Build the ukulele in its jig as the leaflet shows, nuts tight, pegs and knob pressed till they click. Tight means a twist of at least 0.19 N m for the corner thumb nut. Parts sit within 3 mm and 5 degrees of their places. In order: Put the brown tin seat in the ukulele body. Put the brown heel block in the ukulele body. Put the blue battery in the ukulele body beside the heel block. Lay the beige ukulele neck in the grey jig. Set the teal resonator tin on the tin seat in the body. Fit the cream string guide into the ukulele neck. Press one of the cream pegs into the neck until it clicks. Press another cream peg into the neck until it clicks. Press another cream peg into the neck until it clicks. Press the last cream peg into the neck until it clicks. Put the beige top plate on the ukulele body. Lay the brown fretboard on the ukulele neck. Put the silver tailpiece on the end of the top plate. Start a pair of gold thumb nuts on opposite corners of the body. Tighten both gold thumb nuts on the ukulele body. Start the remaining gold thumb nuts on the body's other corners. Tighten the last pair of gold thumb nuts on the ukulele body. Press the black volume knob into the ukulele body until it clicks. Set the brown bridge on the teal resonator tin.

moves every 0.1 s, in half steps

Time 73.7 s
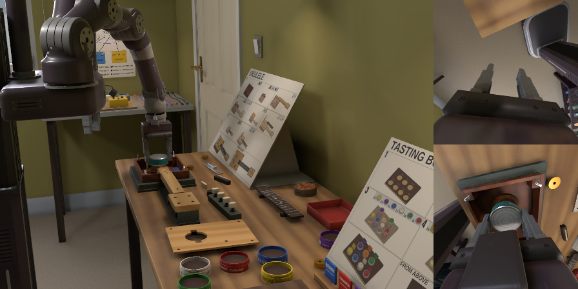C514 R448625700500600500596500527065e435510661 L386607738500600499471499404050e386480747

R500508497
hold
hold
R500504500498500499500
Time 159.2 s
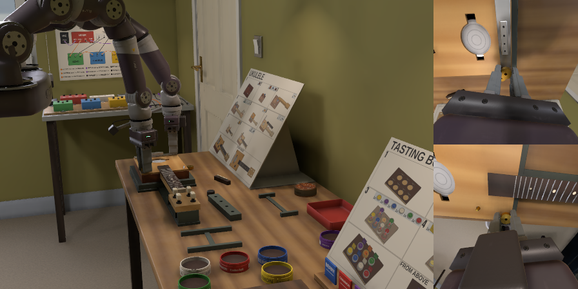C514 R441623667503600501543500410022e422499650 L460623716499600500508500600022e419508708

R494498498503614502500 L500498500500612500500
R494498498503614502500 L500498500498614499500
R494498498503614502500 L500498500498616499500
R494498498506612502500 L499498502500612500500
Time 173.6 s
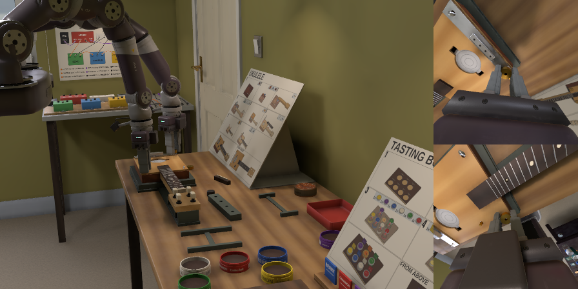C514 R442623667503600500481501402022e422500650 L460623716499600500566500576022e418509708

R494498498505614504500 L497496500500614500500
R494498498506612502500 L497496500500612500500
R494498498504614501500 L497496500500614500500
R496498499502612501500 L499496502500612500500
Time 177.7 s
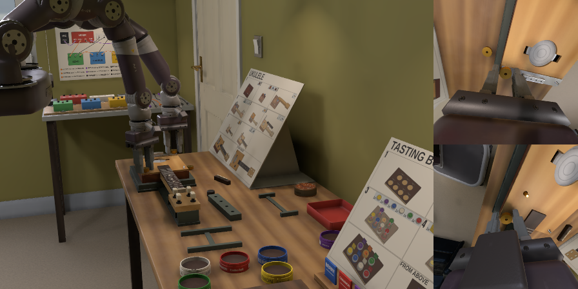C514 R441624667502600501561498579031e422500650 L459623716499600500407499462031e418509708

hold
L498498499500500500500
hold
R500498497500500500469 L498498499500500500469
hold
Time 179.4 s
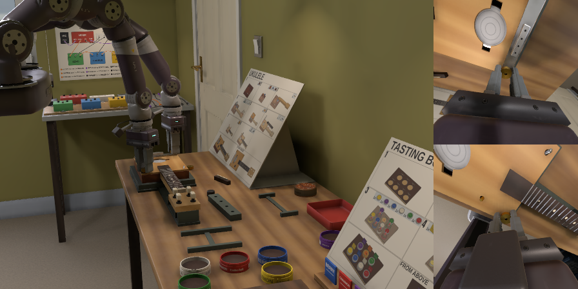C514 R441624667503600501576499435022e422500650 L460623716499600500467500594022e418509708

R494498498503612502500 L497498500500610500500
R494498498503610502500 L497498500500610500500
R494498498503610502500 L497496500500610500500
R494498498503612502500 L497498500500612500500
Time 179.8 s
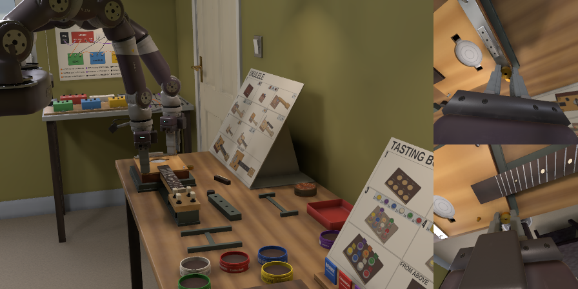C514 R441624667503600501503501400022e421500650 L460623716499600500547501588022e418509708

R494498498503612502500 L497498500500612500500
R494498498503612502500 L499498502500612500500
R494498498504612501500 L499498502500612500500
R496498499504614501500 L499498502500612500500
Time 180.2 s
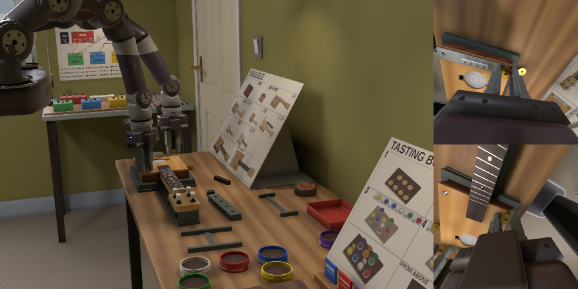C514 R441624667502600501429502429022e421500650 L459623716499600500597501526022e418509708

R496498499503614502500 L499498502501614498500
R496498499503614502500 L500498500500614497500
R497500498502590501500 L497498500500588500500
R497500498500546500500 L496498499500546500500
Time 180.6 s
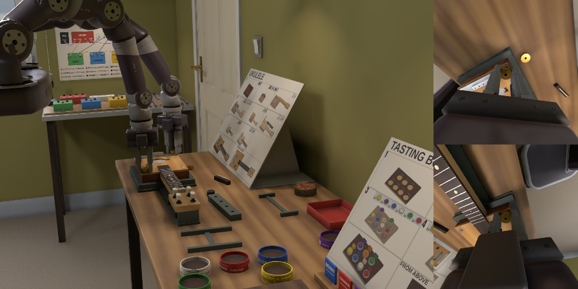C514 R441624667502600501400502498024e422500649 L460623717499600500588500452024e418509708

R495498496500514500500 L497498498
hold
hold
R497498498502538501500 L497498498500540500500
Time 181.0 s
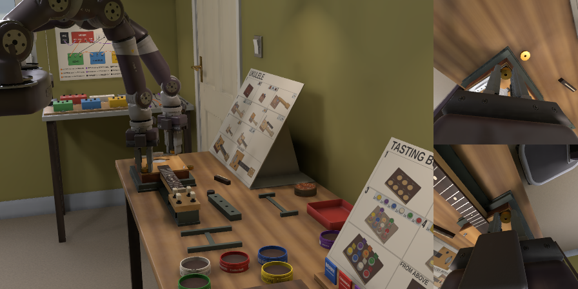C514 R441624667502600501400502505024e421500649 L460623717500600500585500447024e418509708

R497498498502570501500 L497498498500572500500
R497498498500554500500 L497498498500554500500
hold
L497498500
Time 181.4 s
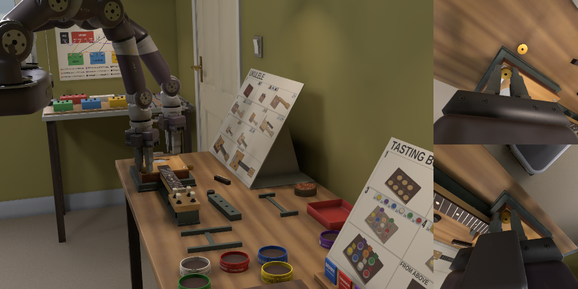C514 R441624667502600501407501537022e421500649 L460623716499600500562500422022e418509708

hold
L497498500500506500500
L497498500500526500500
L497498500500544500500
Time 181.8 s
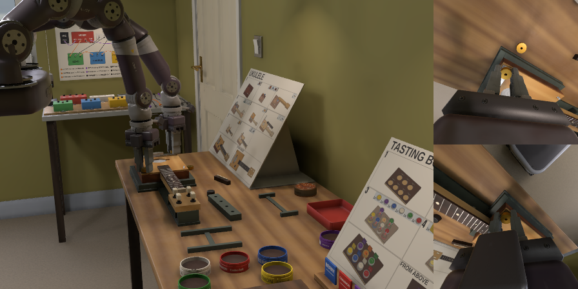C514 R441624667502600501407501537022e421500649 L460623716499600500553500415023e418509708

L497498500500534500500
hold
hold
R497498500500502500515 L497498500502502501514
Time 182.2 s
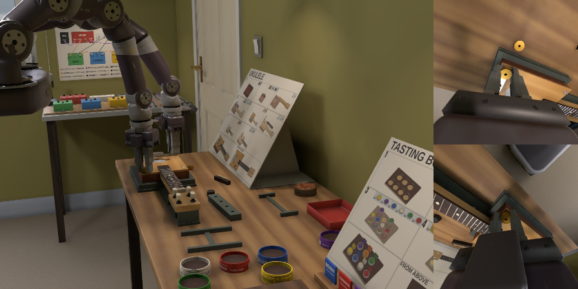C514 R441624667502600501407501537022e421500649 L460623716499600500545500411023e418509708

hold
L498496499501502498500
L498496499
R500494497501498498500 L498494499500500500500
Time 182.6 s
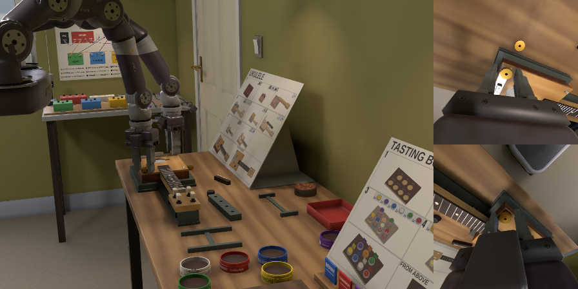C514 R441624667502600501407501538037e421500649 L459623717499600500544500410037e418509708

R500470490501490498500 L492472501500490500500
R504444478500476500500 L480450507500474500500
R515444442499448502500 L452452522500448500500
R524458406497422500500 L426468533500426500500
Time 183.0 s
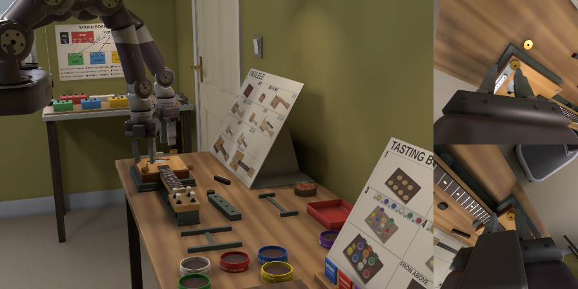C514 R443614659502600501401501511037e422492644 L453615720500600500567500426037e415500710

R529478393497410500500 L417484536499416502500
R529490393497408500500 L418494537499412502500
R530496398497406500500 L423498538500412503500
R529498400497406500500 L424500536500412503500
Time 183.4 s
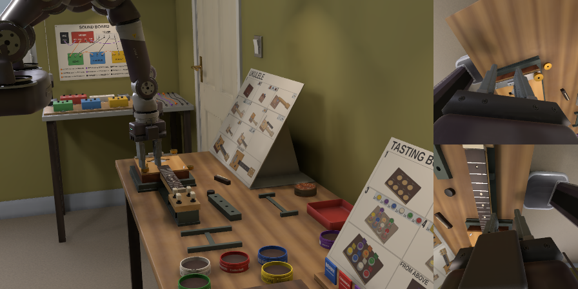C514 R450612637501600501416501445037e429488629 L436613728500600499598500481037e409492717

R525500402497408500500 L426500533502412501500
R525500402498406499500 L428498534502412501500
R526498400498406499500 L431498533499414502500
R529498397497406498500 L429500532499412502500
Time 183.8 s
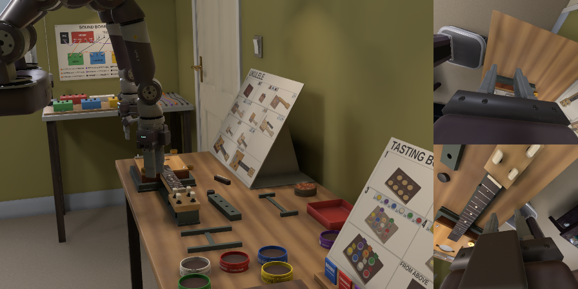C514 R456612616501600501471501404037e433488613 L421613735500600499590501544037e402489724

R529498393496408499500 L429500532502412501500
R531498391497410500500 L428498534502414501500
R528500394497418500500 L426498533499414502500
R526500407498434499500 L424498536499412502500
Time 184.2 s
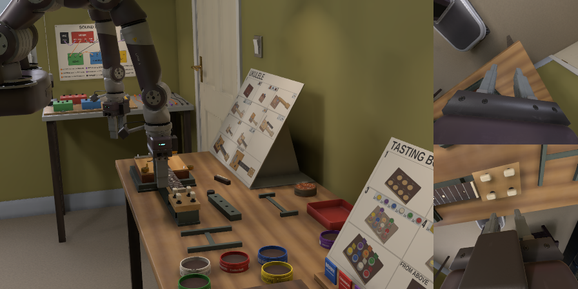C514 R463612594500600501532501405037e436489597 L406613743500600499544501590037e395487732

R514498443498462499500 L422500539502414501500
L416500540502414501500
R500498497 L419500540500422500500
Re502502504 L426500537499434502500e442500532
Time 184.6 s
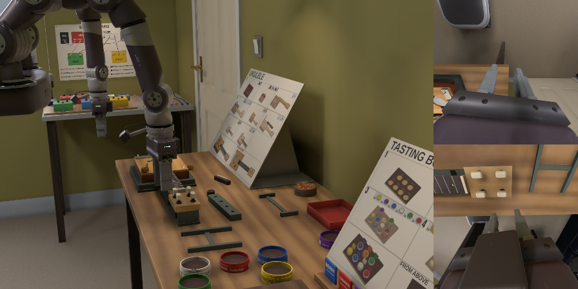C514 R464612590500600500542500409037e436490592 L390613751500600499485501599037e384486742

L453500520499460502500
L482498507
hold
hold
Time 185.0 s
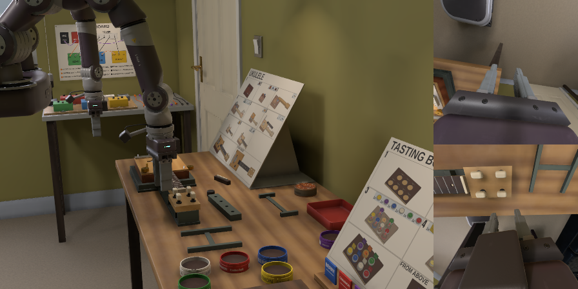C514 R464612589500600500542500409037e436490592 L386613753499600499474501597037e379486744

hold
hold
L496498499
hold
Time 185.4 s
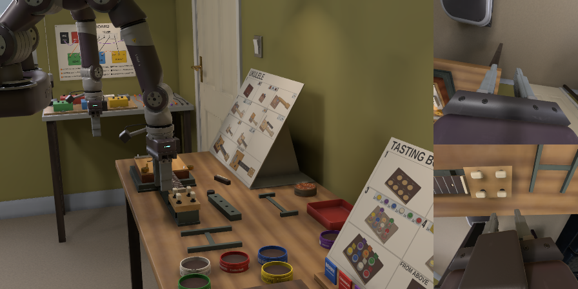C514 R464612590500600500542500409037e436490592 L386613753499600499474501597037e379486744

L497500500
hold
hold
hold
B502499500
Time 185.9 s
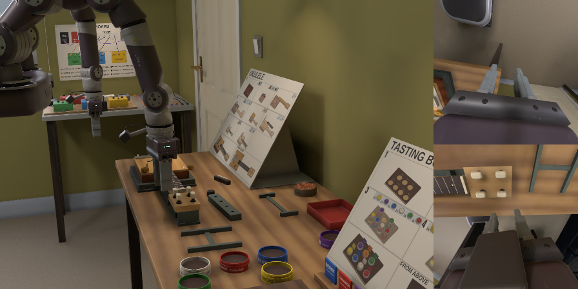C514 R464612590500600500542500409037e436490592 L386614753499600499474501597037e379487744

B507494500
R500500500 B515488500
B523481500
B531476500
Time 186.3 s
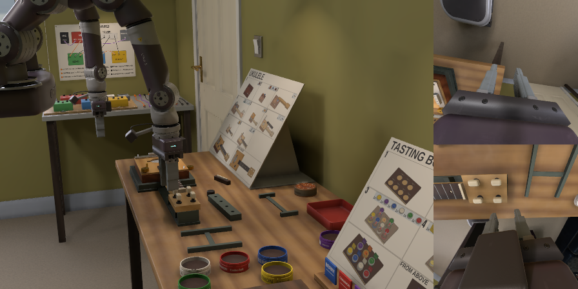C514 R470611587501600500542500409037e443490589 L392614751500600499474501597037e386487741

B537471501
B542466501
B547461500
B551459500
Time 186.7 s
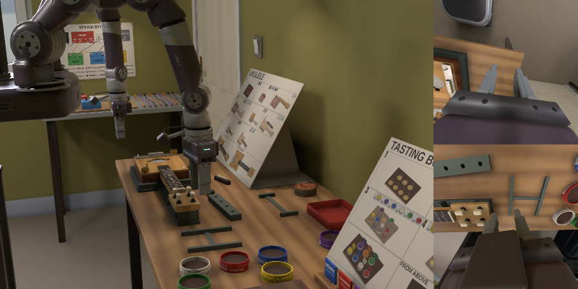C514 R491612578501600500542500409037e464490581 L413614742499600499474501597037e406487732

B554457500
B555457500
B553457501
B552458501
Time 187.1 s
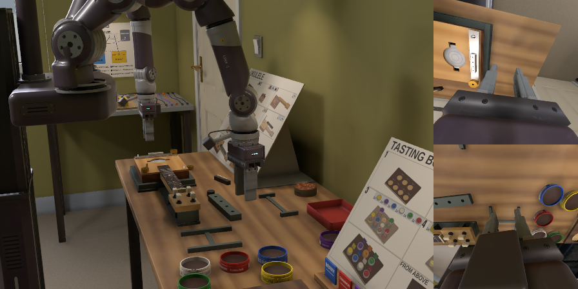C514 R519612566500600500542500409037e491490569 L441614730499600499474501597037e433487720

B549461500
B545464500
B539469500
B534473500
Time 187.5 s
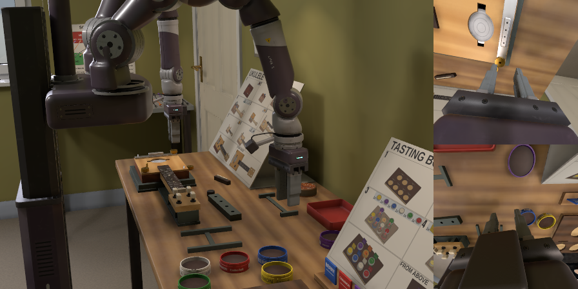C514 R542612556500600500543500409037e514490559 L463613719499600499474501597037e456486711

B526479500
B519485500
B511491500
hold
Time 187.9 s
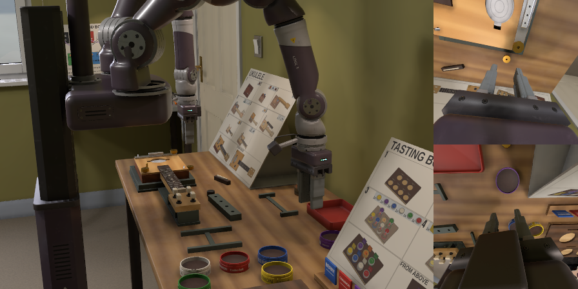C514 R552612552500600500543500409037e524490555 L474613715499600499474501597037e466486706

hold
hold
hold
hold
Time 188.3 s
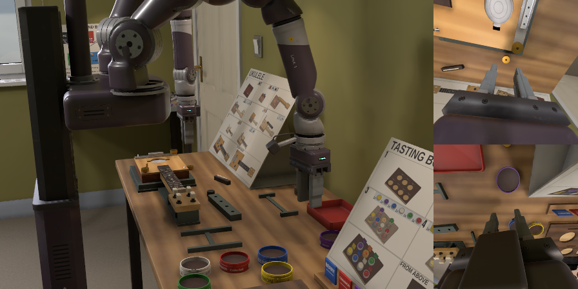C514 R552612552501600500543500409037e524490555 L473614715499600499474501597037e466487706

hold
hold
hold
R524488508 L498524503
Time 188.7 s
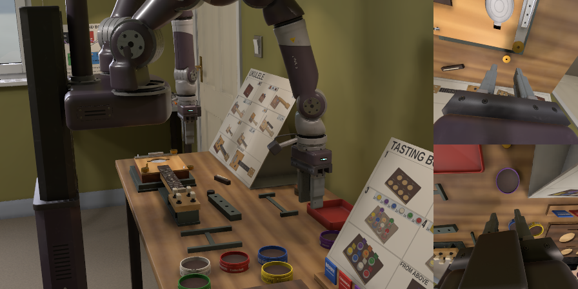C514 R552612552500600500543500409037e524490555 L473614715499600499474501597037e466487706

R556482519 L498550506
R589492528 L501566506
R605512533 L500566503
R608534532e524542515 L498548499e489552482
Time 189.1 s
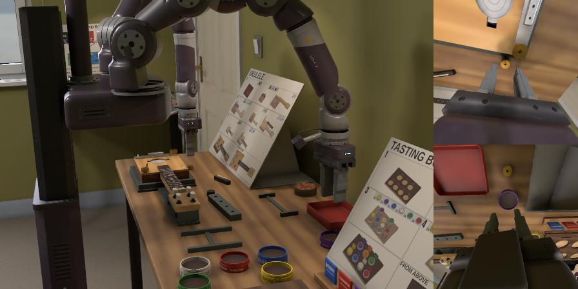C514 R569611557500600500543500409037e529496559 L473626716499600498474501597037e469499710

R596554528 L497524498
R566572519
R537576510
R514556505
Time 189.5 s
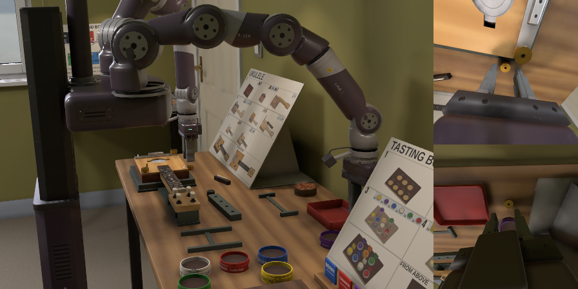C514 R584625562499600500542500409037e535518562 L473629716499600499474501597037e466502707

R502528501e490542500
R498510499e488520499
R498502499e494508501
Re499502502
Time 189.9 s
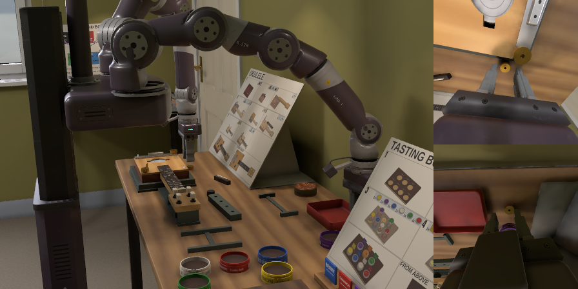C514 R584629562500600500542500409037e534523562 L473630716499600499474501597037e466502707

hold
L500500500
hold
R499506494 L500508500
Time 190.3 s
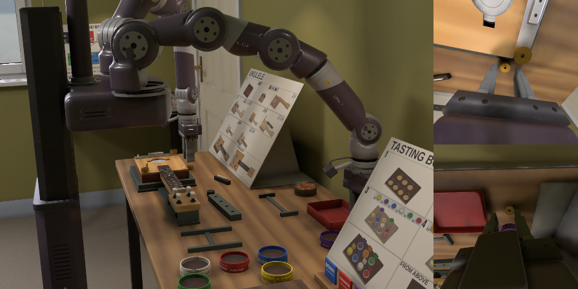C514 R585629562500600500542500409037e534523562 L473630716499600499474501597037e467503707

R504522488 L503526500501500498500
R505532486 L506534499
R503530492 L503528500
R498520496 L498518499
